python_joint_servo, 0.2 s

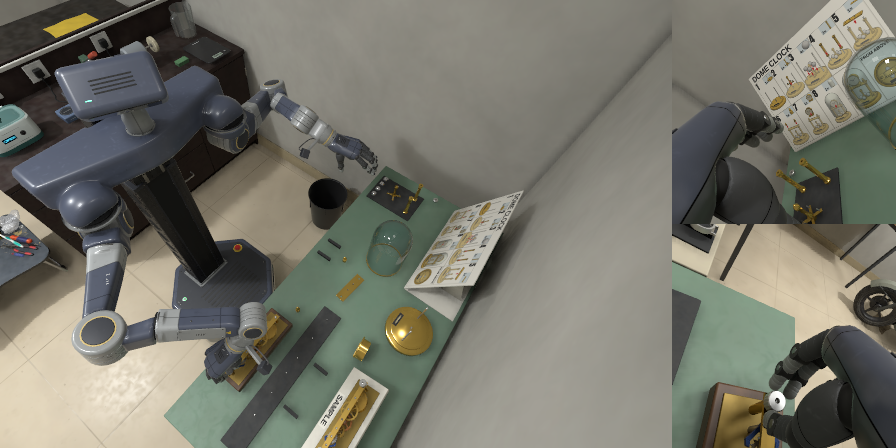R joints 31 91 -103 75 76 -111 151, 506 -274 91, 0 0 -100, -32 -95 0, 18, tips 15 30 125, 24 63 125, 6 62 124, -10 42 56, -22 42 51. L joints 100 80 -71 125 52 -66 37, 438 419 257, 35 20 -91, -89 -21 -39, 96, tips 15 12 123, 21 -106 124, 4 -106 125, -13 -107 122, -28 -104 102. Torso joints 535. Base. Camera 780 -259 1108, -27 46 -85, 80 59 7
right.servo_j([0.535, 1.581, -1.791, 1.312, 1.333, -1.933, 2.637])
right.gripper.move(0.018)
right.move_thumb(0.015, 0.030, 0.125)
right.move_index(0.024, 0.063, 0.125)
right.move_middle(0.006, 0.062, 0.124)
right.move_ring(-0.010, 0.042, 0.056)
right.move_little(-0.022, 0.042, 0.051)
left.servo_j([1.751, 1.394, -1.239, 2.183, 0.902, -1.144, 0.652])
left.gripper.move(0.096)
left.move_thumb(0.015, 0.012, 0.123)
left.move_index(0.021, -0.106, 0.124)
left.move_middle(0.004, -0.106, 0.125)
left.move_ring(-0.013, -0.107, 0.122)
left.move_little(-0.028, -0.104, 0.102)
torso.move(0.535)
base.move(0.000, 0.000, 0.000)

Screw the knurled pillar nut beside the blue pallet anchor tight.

right.servo_j([0.601, 1.675, -1.888, 1.513, 1.266, -1.749, 2.422])
right.gripper.move(0.021)
right.move_thumb(0.015, 0.028, 0.125)
right.move_index(0.024, 0.065, 0.125)
right.move_middle(0.006, 0.064, 0.124)
right.move_ring(-0.010, 0.041, 0.056)
left.servo_j([1.750, 1.397, -1.235, 2.183, 0.906, -1.146, 0.653])
torso.move(0.534)
